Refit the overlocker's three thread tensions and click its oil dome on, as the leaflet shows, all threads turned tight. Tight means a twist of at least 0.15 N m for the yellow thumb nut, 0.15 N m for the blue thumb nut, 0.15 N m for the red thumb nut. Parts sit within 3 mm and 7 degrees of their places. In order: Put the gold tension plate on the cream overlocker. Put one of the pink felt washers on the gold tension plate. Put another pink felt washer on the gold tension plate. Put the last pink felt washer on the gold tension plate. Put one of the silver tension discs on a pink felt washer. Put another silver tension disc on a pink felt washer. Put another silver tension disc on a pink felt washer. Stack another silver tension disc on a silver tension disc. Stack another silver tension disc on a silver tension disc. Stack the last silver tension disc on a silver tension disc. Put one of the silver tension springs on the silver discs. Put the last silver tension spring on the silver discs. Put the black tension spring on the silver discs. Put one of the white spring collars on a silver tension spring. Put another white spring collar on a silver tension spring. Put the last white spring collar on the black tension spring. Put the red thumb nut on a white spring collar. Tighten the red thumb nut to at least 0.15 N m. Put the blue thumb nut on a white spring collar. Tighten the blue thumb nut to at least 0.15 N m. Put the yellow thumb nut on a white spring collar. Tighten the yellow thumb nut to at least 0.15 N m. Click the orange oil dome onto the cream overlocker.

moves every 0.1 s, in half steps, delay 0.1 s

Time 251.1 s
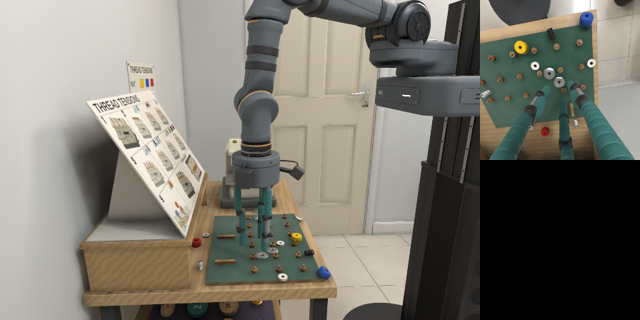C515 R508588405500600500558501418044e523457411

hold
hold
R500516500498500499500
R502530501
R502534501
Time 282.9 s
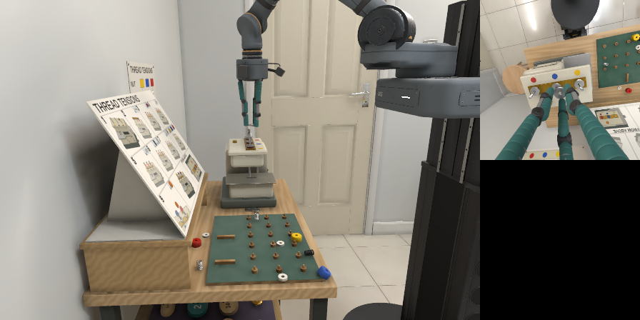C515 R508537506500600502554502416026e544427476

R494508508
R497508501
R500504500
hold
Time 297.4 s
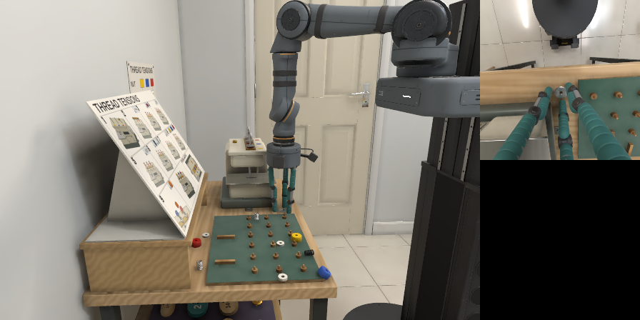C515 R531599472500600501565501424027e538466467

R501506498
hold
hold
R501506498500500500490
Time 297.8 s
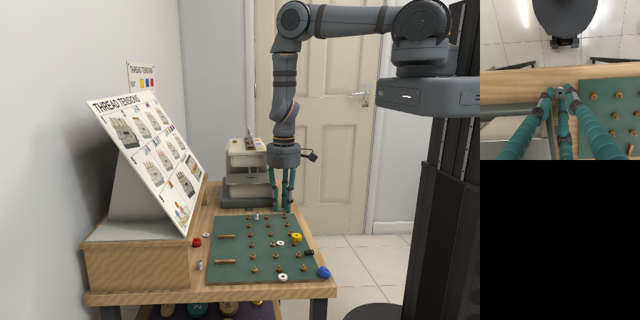C515 R531599472500600501565501424026e538466467

hold
hold
hold
hold
R501492498
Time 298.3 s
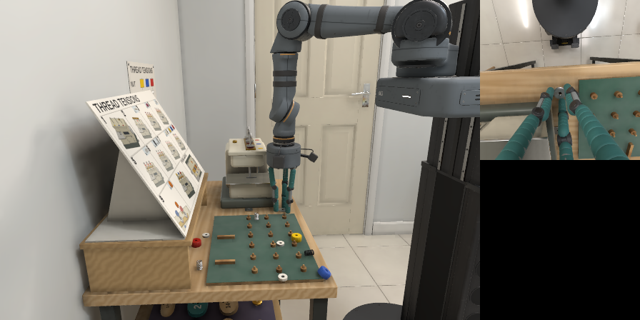C515 R531599472500600501565501424026e538466467

R502474497
R502442489
R505418479501498498500
R508416481510490500500
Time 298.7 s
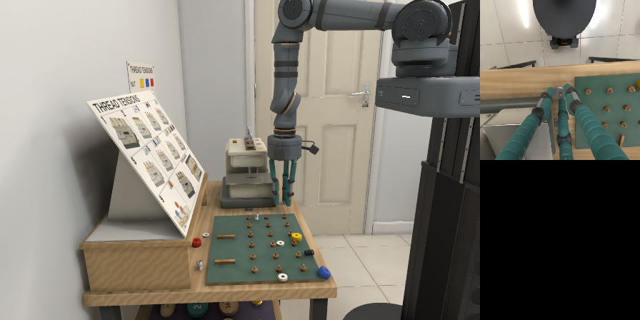C515 R531588470499600502566502425026e539455464

R508422488520482499500
R508424496526478498500
R506424502528478497500
R503424507528478497500
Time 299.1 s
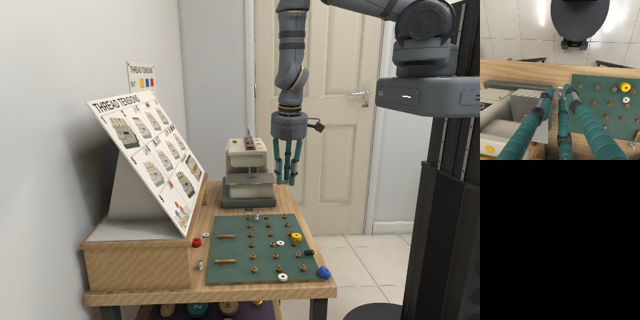C515 R532571468498598518576514437026e541439452

R503422509529478496500
R502422511531478494500
R501422513529480493500e512448450
R493426517527486492500e520456456
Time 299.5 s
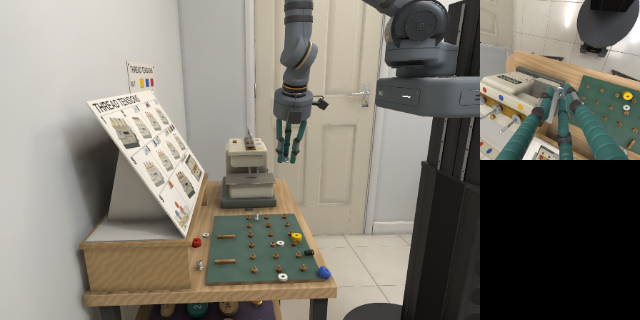C515 R532553470496592538586523454026e544426441

R486430524523492491500e523464470
R477438530516500491500e516470491
R466446535509506494500
R455462542499514494500
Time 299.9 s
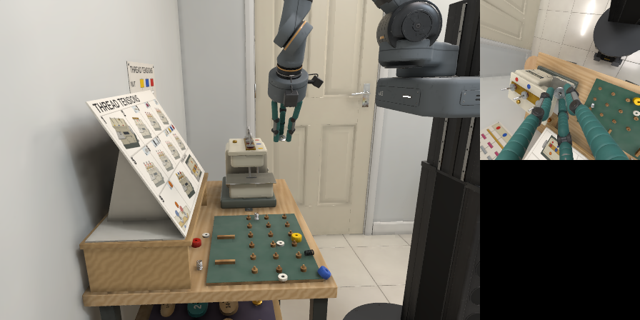C515 R528539476500587549587523457026e547419438

R447476546491520496500
R443486548479524498500
R441492547470524501500
R445498542462522506500
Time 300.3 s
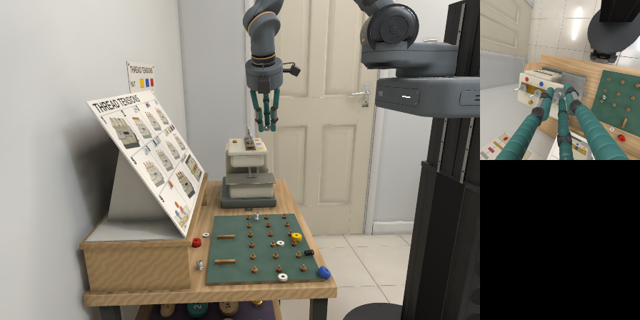C515 R516536485510593536579514441026e543418453

R452500535458520512500
R463502526456522519500
R472504520458524522500
R481508514474516516500
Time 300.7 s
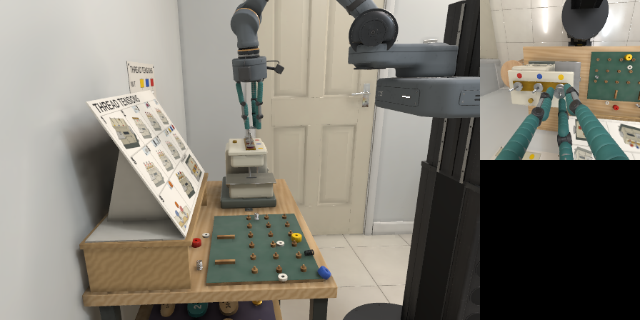C515 R508536491503600504567501426026e543418472

R493510507
R498508499
R501504498
hold
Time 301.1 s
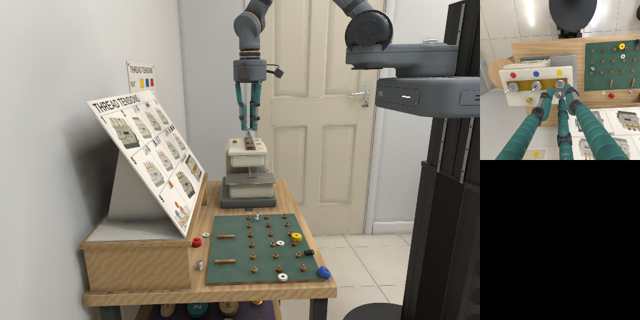C515 R507538491500600500566500425026e542419475

hold
hold
R498500499
hold
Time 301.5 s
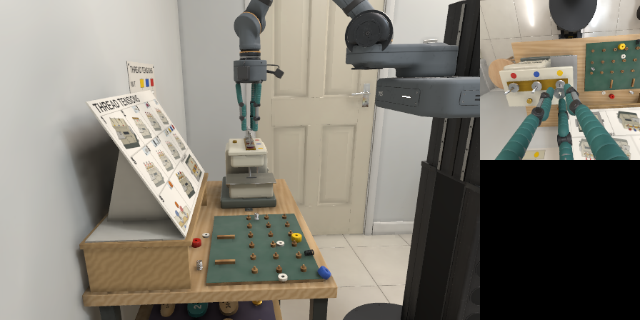C515 R507538492500600500566500424026e542419475

hold
R500506500
R499510497500504500500
R499510497500516500500
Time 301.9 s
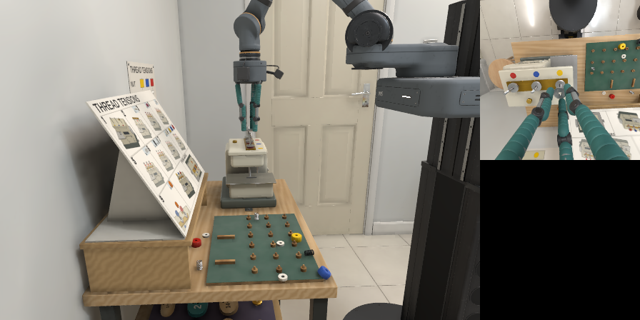C515 R507539491500600500565500424026e542420475

R500508500500528500500
R500506500499532502500
R500506500499534502500
R500506500500534500500
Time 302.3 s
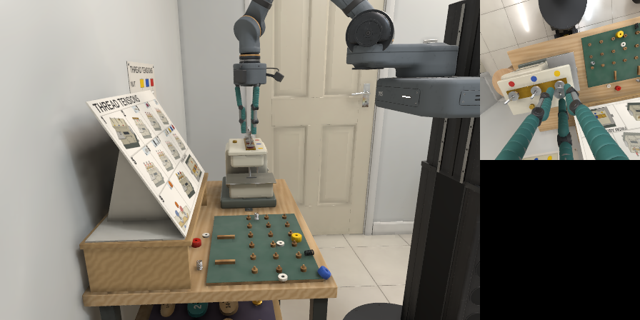C515 R507541491500600500546500411026e541420475

R500510500500530500500
R500524500500518500500
R500538500
R500540500
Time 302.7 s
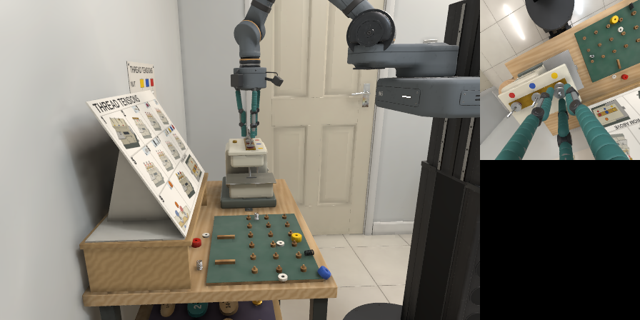C515 R507546491500600500532500405026e538424476

R500532500
R500516500
hold
hold
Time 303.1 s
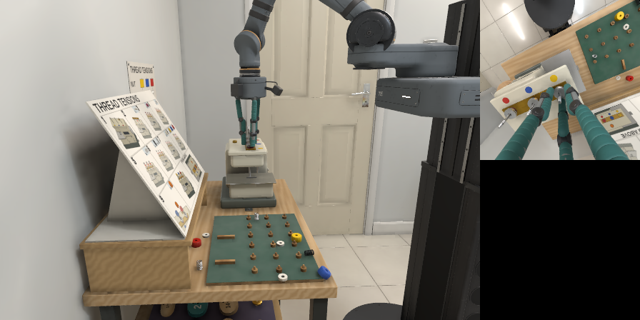C515 R507550491500600500533500405026e536426477

R500500500500500500510
hold
hold
hold
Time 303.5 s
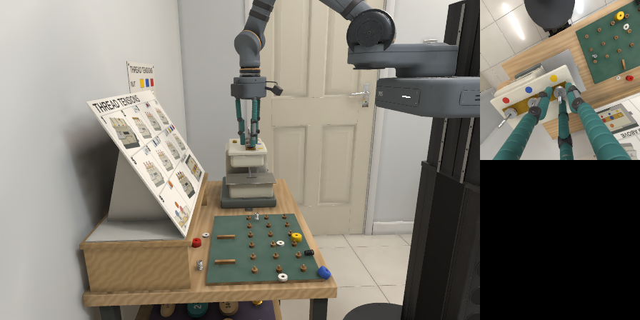C515 R507550491500600500533500405036e536426477

R500494500
R501462498
R503430492500498500487
R509436462500488500500
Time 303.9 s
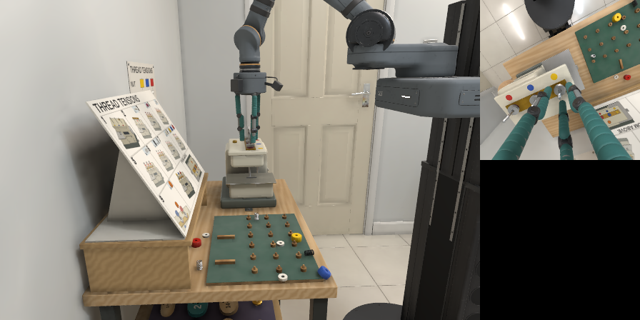C515 R507542491499600500533500406036e540421475

R514464430498476499500
R513502405499470497500
R513530402501468498500
R510560417500462500500
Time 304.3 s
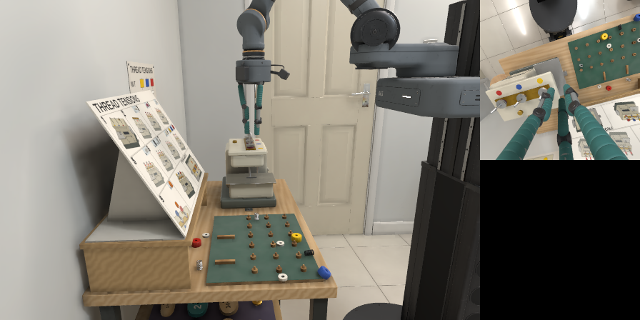C515 R510541473500600500551500414023e542418463

R506582434500454500500
R499596451498456499500
R495600458500460500500
R494602462499462502500
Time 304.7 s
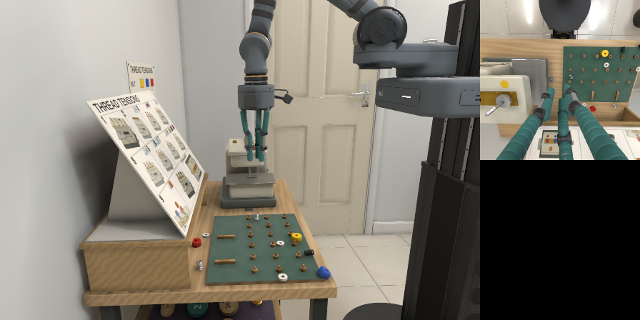C515 R510561461501600500576500435023e529430458

R497598462499464502500
R497586469500466500500
R495568475501472503500
R497550483501484503500
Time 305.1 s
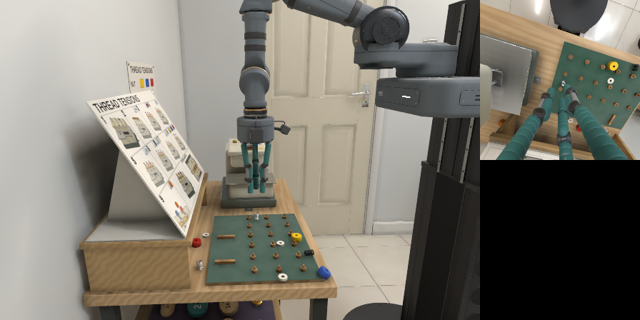C515 R510580454500600500590500456023e518447454

R498538492
R499526497
R498518499
hold
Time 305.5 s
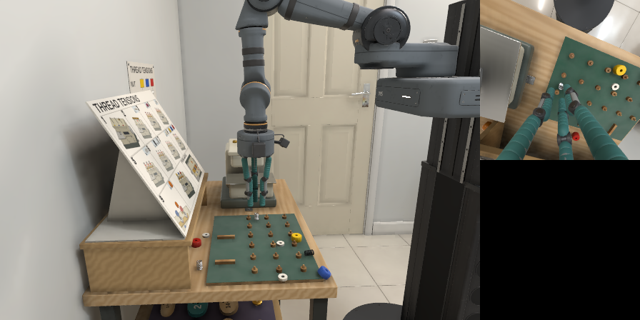C515 R509586453500600500591500458023e516453453

R500504500
hold
hold
hold
hold
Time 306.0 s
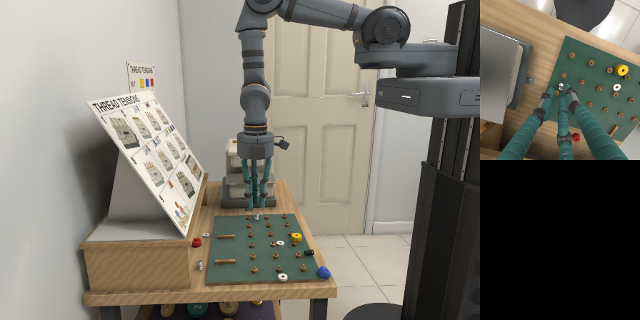C515 R509587453500600500591500458023e516453453

R504512498500494500500
R506526499498490499500
R503532499498492499500
R500530500
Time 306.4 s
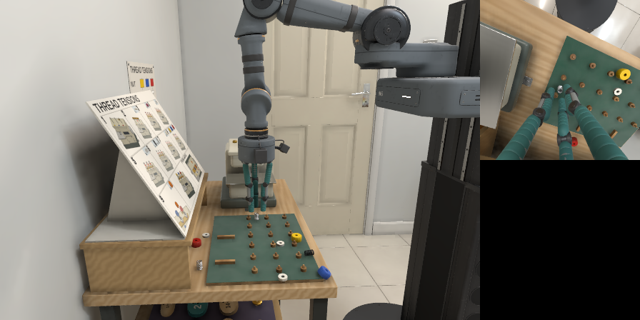C515 R510591453500600499593499462023e514458453

R501524498
R500514500
R500506500
hold
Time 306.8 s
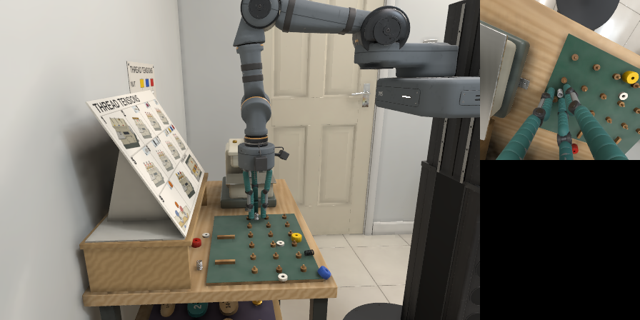C515 R510595452500600499593499463023e513461453

hold
R500500500500500500484
hold
hold
hold
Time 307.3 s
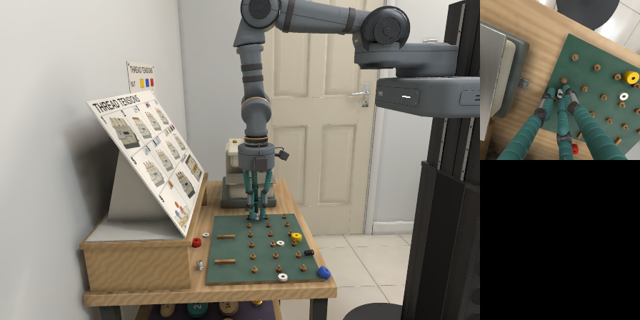C515 R510595452500600499593499463014e513461453

hold
hold
hold
hold
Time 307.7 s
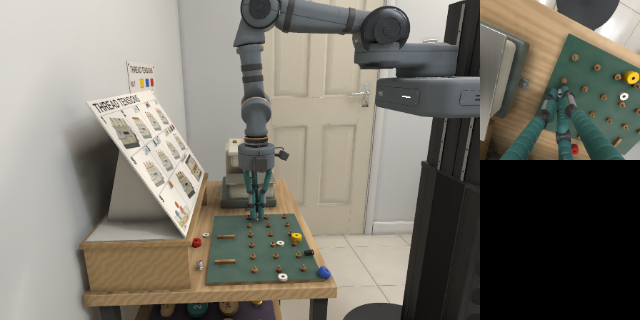C515 R510595452500600499593499463011e513461453

hold
hold
R500486500
R500468500
R502440504
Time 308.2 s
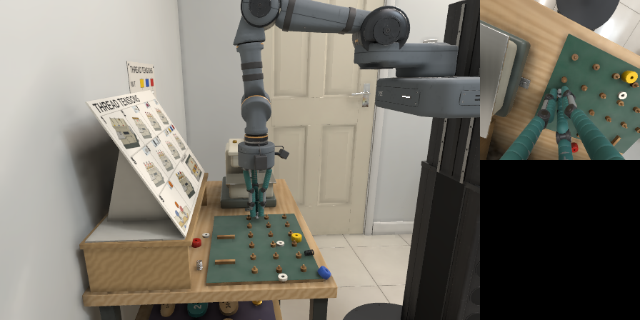C515 R510591452500600499593500463011e514458453

R502418511501500498500
R503406524501504498500
R505402532501506498500e550410519
R506398538500506500500e560412521
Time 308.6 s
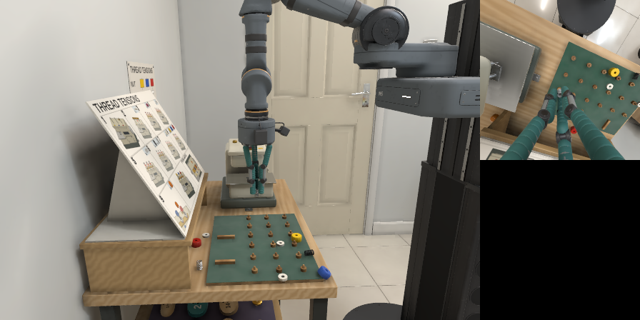C515 R510572457500600500592500461011e522440456

R506398538498506499500
R506400538499508497500
R505404542501508498500
R501410556501506498500
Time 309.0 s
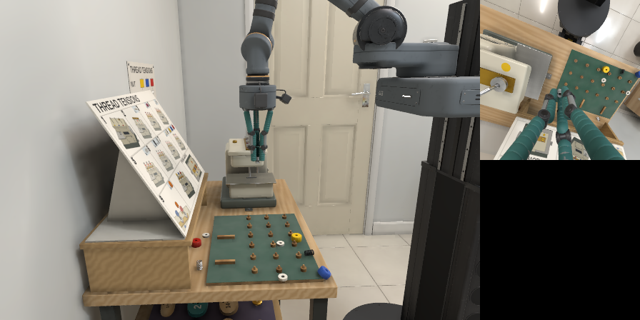C515 R511550465499600500590501456011e537422460

R498422571499506497500
R494444588499508497500
R492464601501508498500
R489480609500508500500
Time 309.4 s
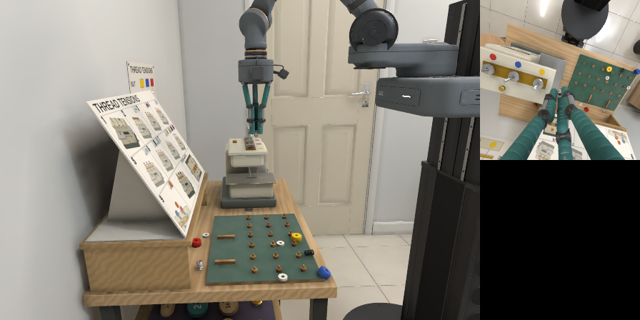C515 R510537483500600500588500452011e545416470

R489488609500506500500
R490492611502506501500
R489492609502506501500
R489492609502506501500
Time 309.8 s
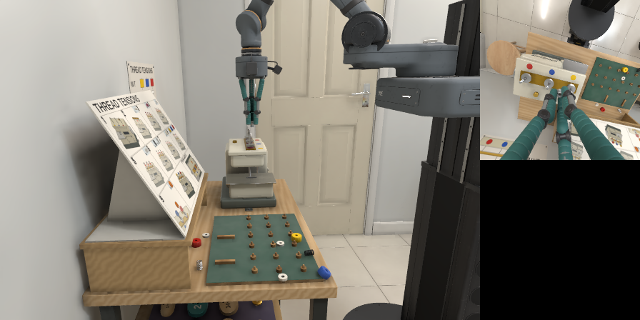C515 R508534506500600499585499448011e544419485

R489492601502506501500
R492498576
R495504550502502501500
R497510522502502501500
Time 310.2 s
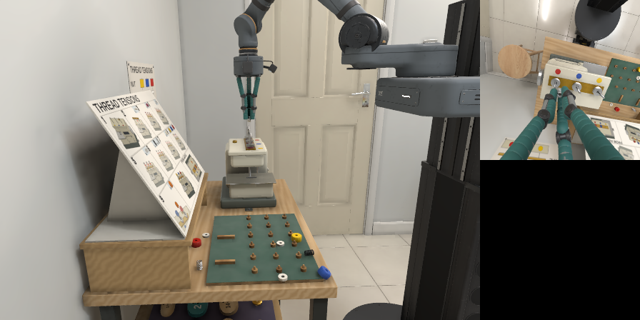C515 R506534524500600499584500445011e544423496

R498512506
R499508502
hold
hold
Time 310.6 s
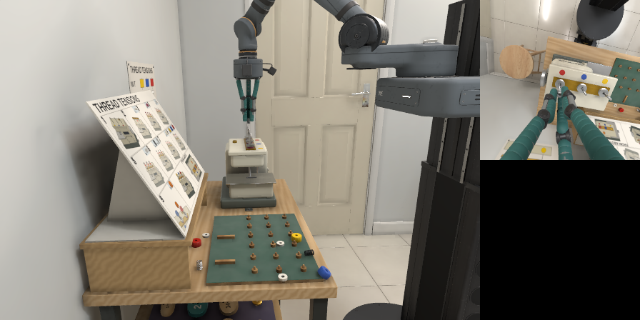C515 R506536524500600500583500444011e543424497

R500500500
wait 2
R500506500
R500510500500502500500
R500510500500514500500
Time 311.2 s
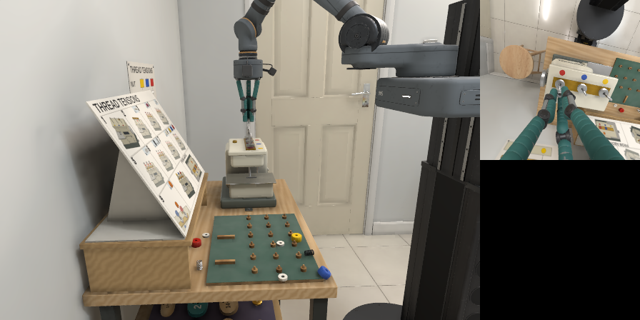C515 R506537524500600500583500444011e543424498

R500508500500528500500
R500506500500532500500
R498504499500532500500
R498504499500532500500
